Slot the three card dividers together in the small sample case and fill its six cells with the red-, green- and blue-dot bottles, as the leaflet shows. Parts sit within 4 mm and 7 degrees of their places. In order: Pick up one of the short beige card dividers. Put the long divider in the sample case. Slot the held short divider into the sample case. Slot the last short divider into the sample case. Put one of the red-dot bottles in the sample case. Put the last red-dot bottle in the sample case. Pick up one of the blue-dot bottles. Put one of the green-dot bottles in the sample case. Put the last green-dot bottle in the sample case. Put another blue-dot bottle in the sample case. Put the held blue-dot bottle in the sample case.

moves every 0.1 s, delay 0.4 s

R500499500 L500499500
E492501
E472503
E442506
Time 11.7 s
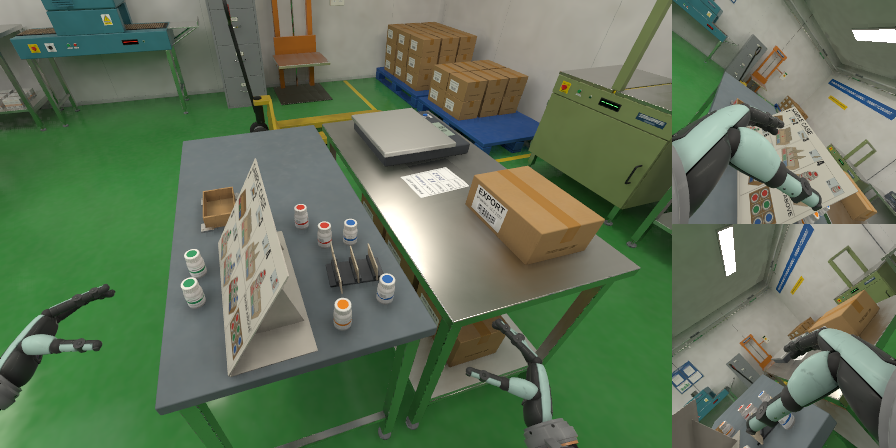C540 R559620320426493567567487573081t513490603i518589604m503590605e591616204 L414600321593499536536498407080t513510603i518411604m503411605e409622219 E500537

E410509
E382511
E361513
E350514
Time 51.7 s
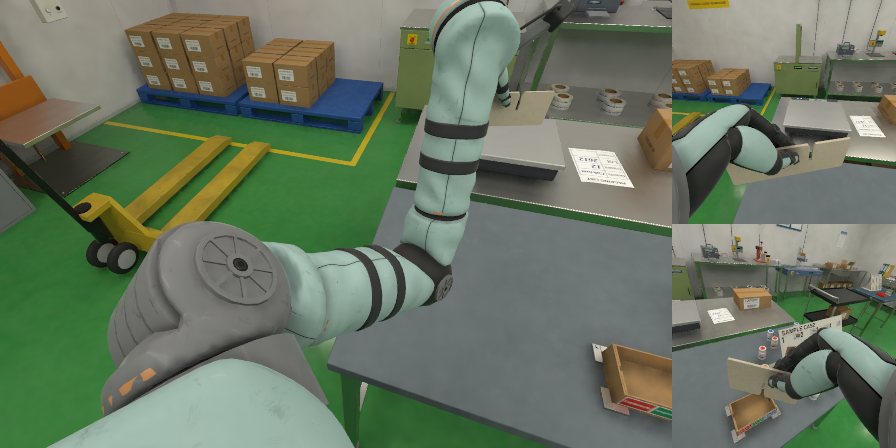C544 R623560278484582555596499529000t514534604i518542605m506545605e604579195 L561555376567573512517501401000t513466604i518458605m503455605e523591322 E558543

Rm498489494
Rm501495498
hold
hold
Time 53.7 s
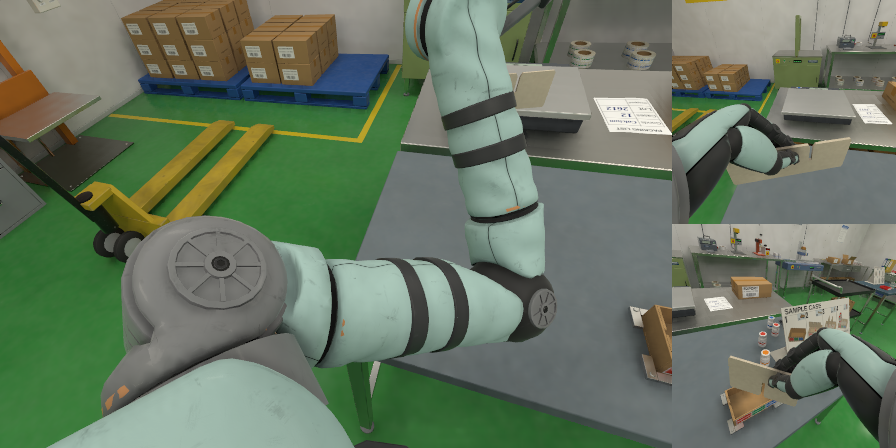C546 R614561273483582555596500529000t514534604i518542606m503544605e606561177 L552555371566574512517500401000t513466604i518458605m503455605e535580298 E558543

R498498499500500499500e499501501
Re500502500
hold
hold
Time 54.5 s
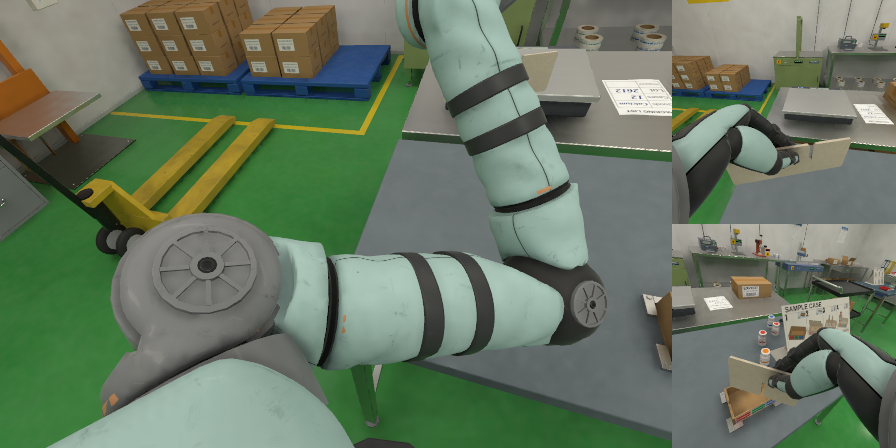C546 R611558272484582555596499529000t514534604i518542606m503544605e606553173 L549552369567573513518501402000t513466604i518458605m503455605e539573292 E558543

E398482
E387480
E396482
Rt504529484 E423486
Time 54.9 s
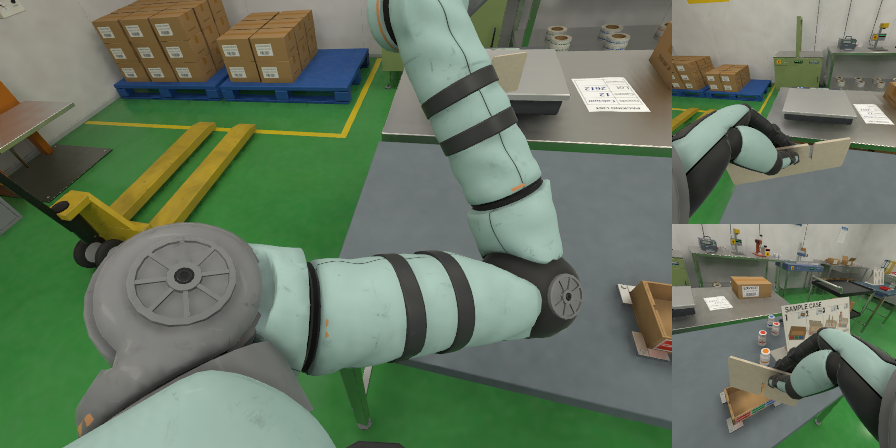C546 R609558278481582554594499535000t514534604i518542606m503544605e609553179 L541552371566573517523501403000t513466604i518458605m503455605e535573295 E555542

Lt507470483m501509495
hold
hold
hold
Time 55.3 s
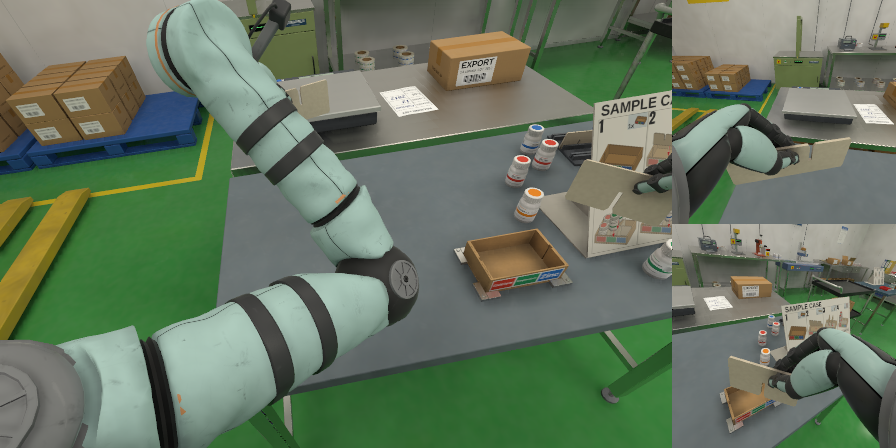C545 R577558320459582540569499572000t514534604i518542606m503544605e620554231 L475552375552573544563501422000t513466604i518458605m503455605e504574303 E529538

hold
hold
hold
Le492507503
L499498499e478519508
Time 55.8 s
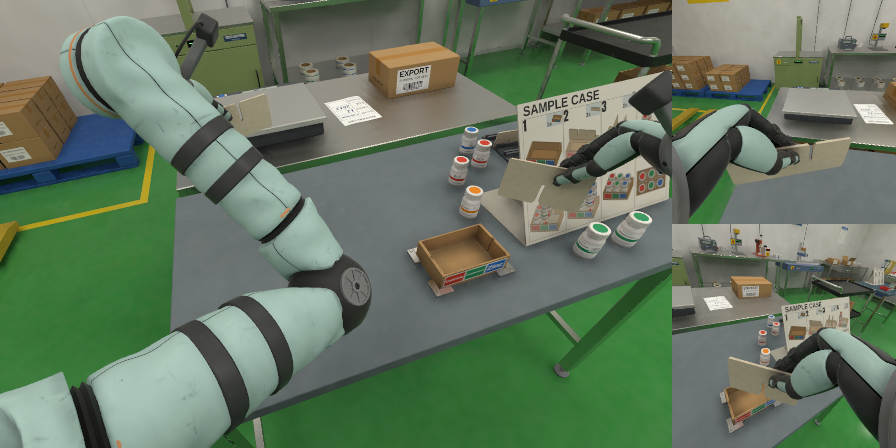C544 R563559330453582534558499582000t513534604i518542606m503545605e619554249 L454553369545573551574501433000t513466604i518458605m504455605e493574303 E520536

Le466527512
Le461527512
Le460523511
Le458519510
Le458516509
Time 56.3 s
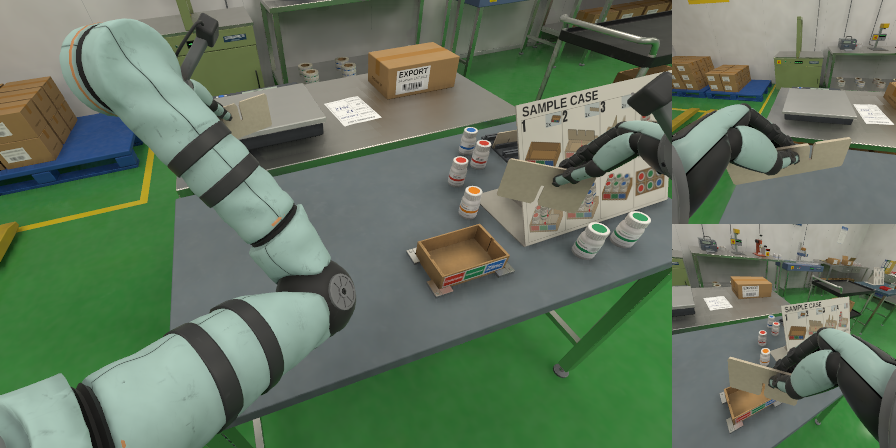C544 R563559331453582534558499582000t513534604i518542606m503545605e619554249 L454553369545573551574501433000t513466604i518458605m504455605e488578304 E520536

R503501497500501500500m501492496 L504501497500499499500e467513505
R510506493500505500500 L513504494500496499500e487512497
R519514491500509500500 L525508490500493500500e504513489
R528524493500512500500 L537512487500491500500e512516482
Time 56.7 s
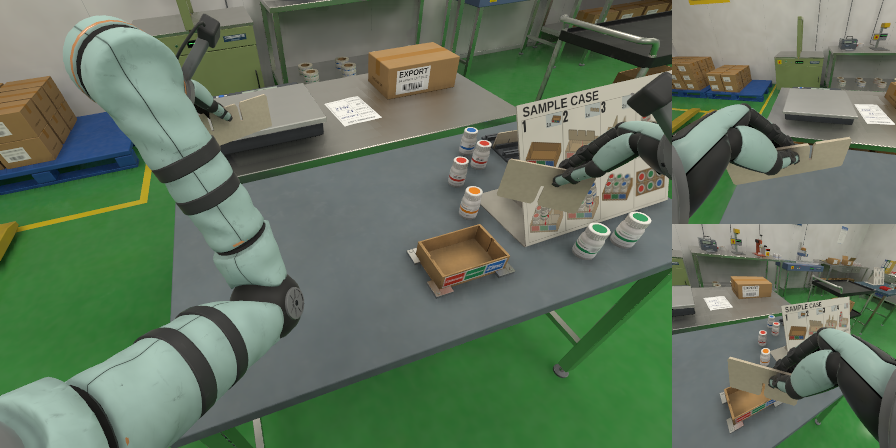C544 R563559331453582534558499582000t513534604i518542606m503545605e619554249 L454553369544573551574501433000t513466604i518458605m504455605e472588309 E520536

R533531496500515500500m501491495 L543516485500491500500e514517479
R533534498500517500500 L545518485500494500500e511516479
R532535497500517500500 L544520486e509516480
R531534494500517499500i496475485m500490494 L543521486500501499500e505514483
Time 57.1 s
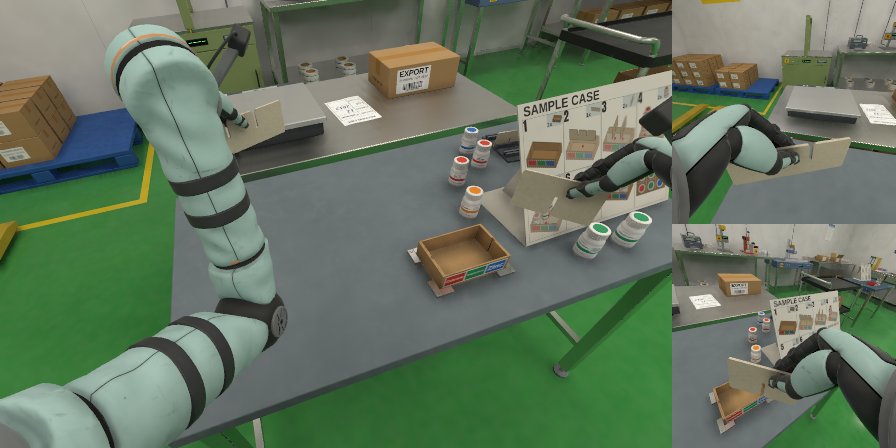C544 R567562329456582537563499577000t513534604i518542606m503545605e621555245 L460555367541573554578501438000t513466604i518458605m504455605e466594308 E520536

R530532489500518499500 L543522487500503499500e500513486
R529528484500518499500 L542523488500506499500e497512488
R527525480500517500500m498489493 L541525488500508499500e496511488
R523522479500515500500 L541526489499509500500e494510490
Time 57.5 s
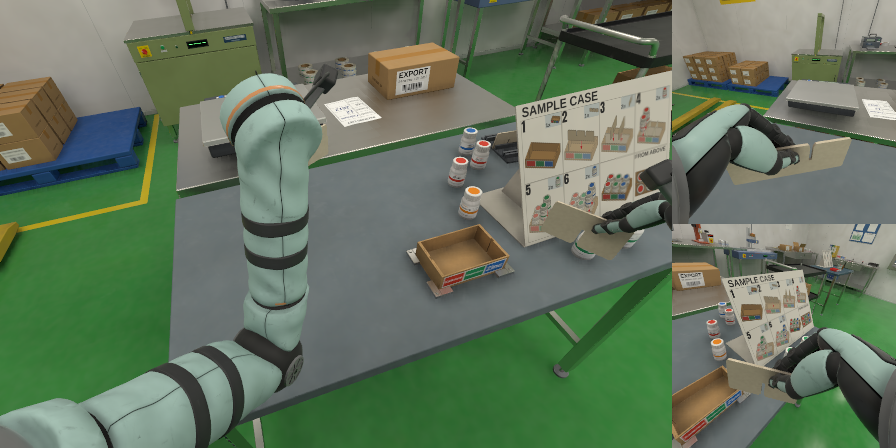C544 R584580328467582548582500557000t513534604i518542605m505545605e624562237 L482565361536573558584502446000t513466604i518458605m504455605e471601299 E520536

R518517482499513499500 L540528492499510500500e491508494
R512513488499510499500 L538531494500511499500e487508498
R506508494500506500500 L534533498500511499500e482506502
Rt506529484m497488493 L530536503499512499500e478503507
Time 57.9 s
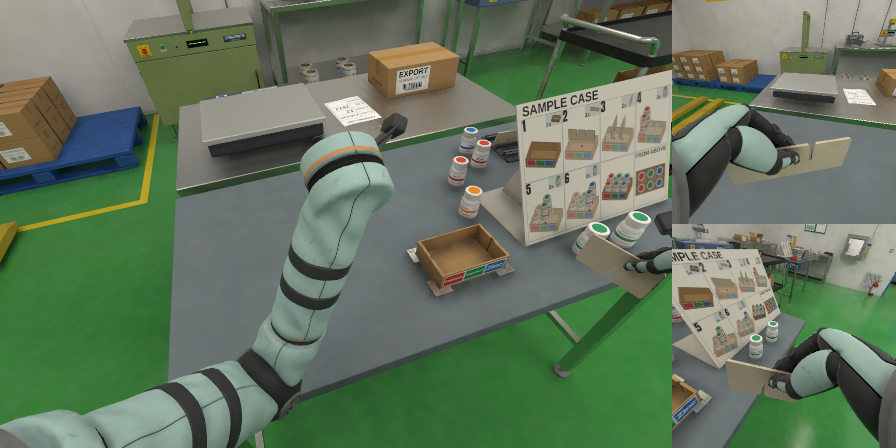C544 R597592321480581555594500534000t513534604i518542605m507544605e625566229 L501576355541573556579502439000t513466604i518458605m504455605e470607292 E520536

R499499499 L524538511499512499500e472499513
L514539522500512499500
L513533528500511499500
L523523527500510500500
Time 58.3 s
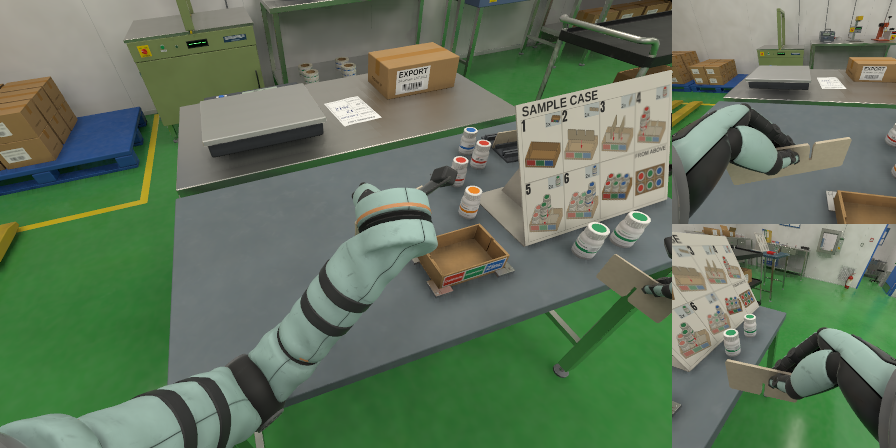C544 R603598317487582556597500523000t513534604i518542605m507544605e626568225 L516589353547573550571502430000t513466604i518458605m504455605e465610291 E520536

L536514520500509500500
L545509509500508499500e522480515
L546506500500506499500e528481511
L542505497500504499500e530483505
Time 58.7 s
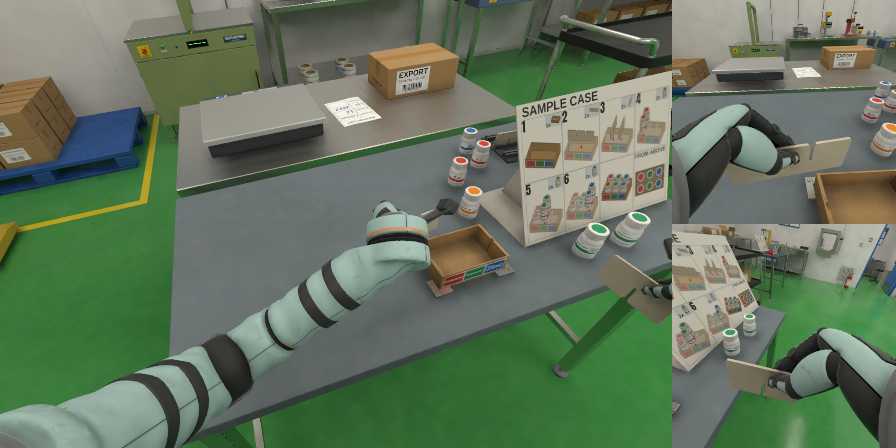C544 R603598316488582556598500522000t514534604i518542605m507544605e626568225 L528607362555573540557502418000t513466604i518458605m504455605e455608297 E520536

L535505496e528486500
L524506496e520490499
L512505497e512494499
L504501499500501500500
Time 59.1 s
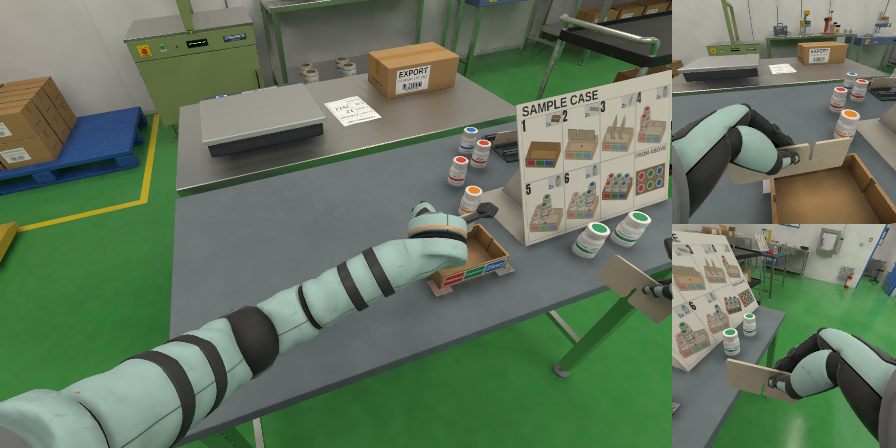C544 R603598316487582556598500522000t514534604i518542605m507544605e626568224 L545612365559573535549502413000t513466604i518458605m504455605e463600303 E520536

hold
hold
Rt507529484m497487493 Lt508470483m500510494
hold
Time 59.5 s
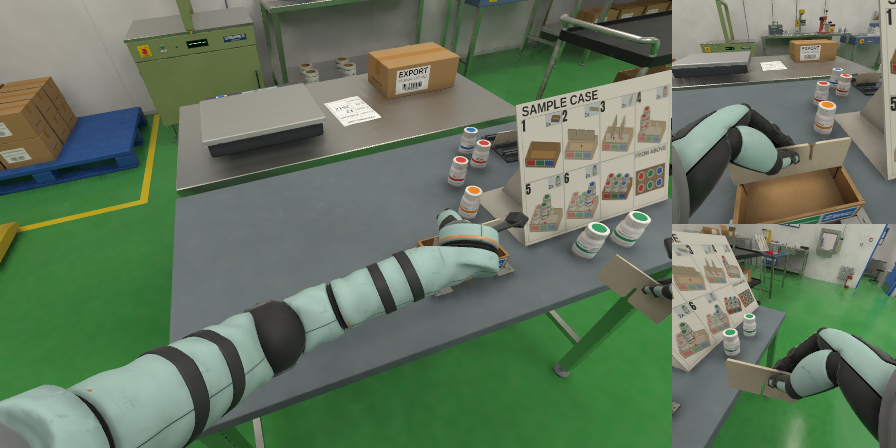C544 R603598316487582556598500522000t514534604i518542605m507544605e626568225 L556616364560573534548502412000t513466604i518458605m504455605e472597302 E520536

R498498499
R497498499m498490494 L498498500
hold
Rm500494496
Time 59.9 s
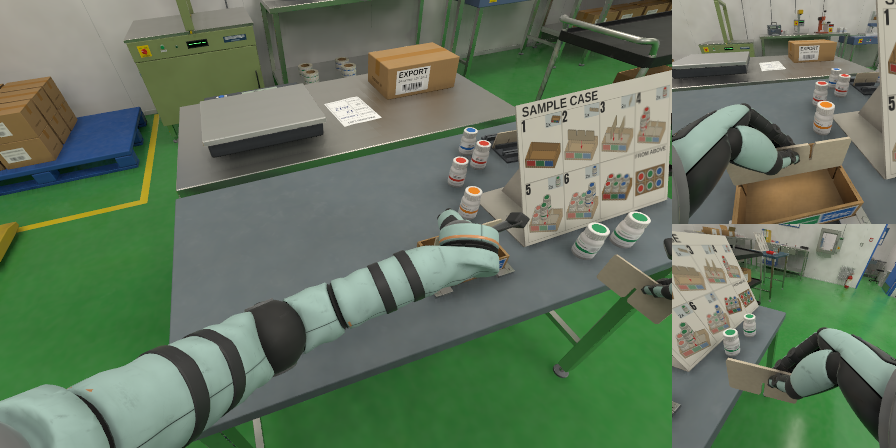C544 R603598316487582556597500522000t514534604i518542605m506544605e626568225 L557616364560573534547502412000t514466604i518458605m504455605e472596303 E520536

Rm502500500
hold
Rt504529484m501495498 L499499500
Rm501493496 L499502503502502499500
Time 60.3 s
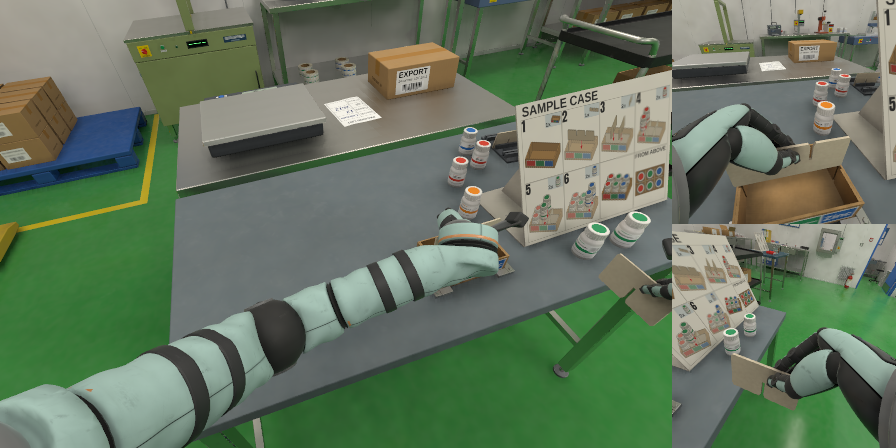C544 R602598316487582556597500522000t515533604i518542606m501542604e626569225 L557616364560573534547502412000t514466604i518458605m504456605e472596303 E520536

L499503503503503499500
Rm500492495 L499501501
hold
hold
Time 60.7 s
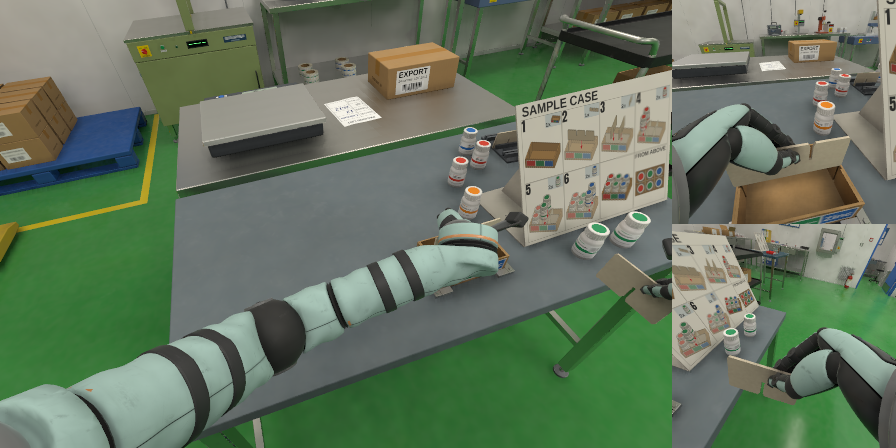C544 R602598316487582556597500522000t514534604i518542606m503545605e626569225 L557616364560572534547502412000t514466604i518458605m504456605e472596303 E520536

Rm501494497
hold
L499499499
L499501499
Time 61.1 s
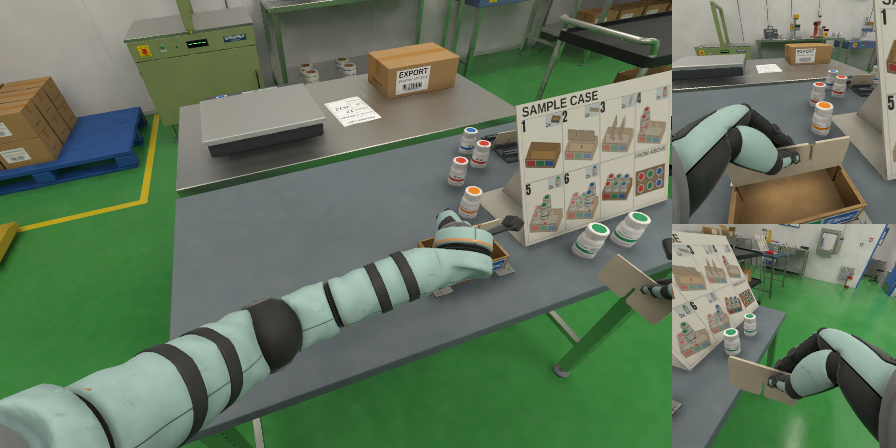C544 R602598316487582556597500522000t514534604i518542605m503544605e626569225 L557617365561571534545504411000t514466604i518458605m504456605e471596303 E520536

L499503499
L499504499
L498504500
L498504500
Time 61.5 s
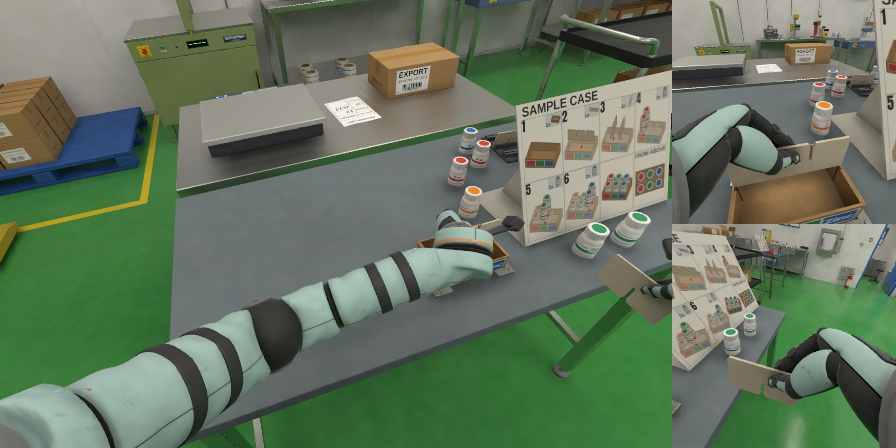C544 R602598316487582556597500522000t514534604i518542605m503544605e626569225 L557617365561571534545504411000t514466604i518458605m504456605e471596303 E520536

L499504499
L499503499
L498503499
L498504499
